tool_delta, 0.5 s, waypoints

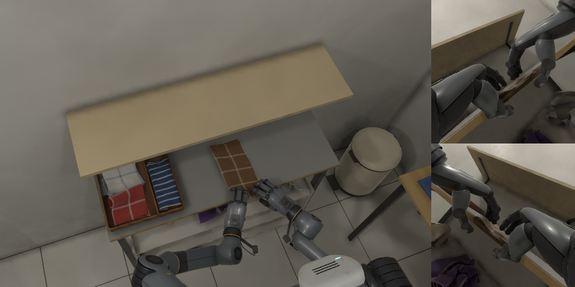R 202 1501 604, -57 65 51, -48 -76 43, 45, tips 17 16 123, 26 78 125, 6 78 125, -15 78 121. L 133 1503 585, 10 62 78, -10 78 -61, 49, tips 17 -14 124, 27 -80 125, 6 -80 125, -16 -80 121. Base. Camera 1501, 2 88 48, 100 -3 0

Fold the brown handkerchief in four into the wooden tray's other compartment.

R490509505502499501491t500508500i500495500m500496499r500495500 L494491511499500500493t500497500i500503500m500502500r500502500 B500500500
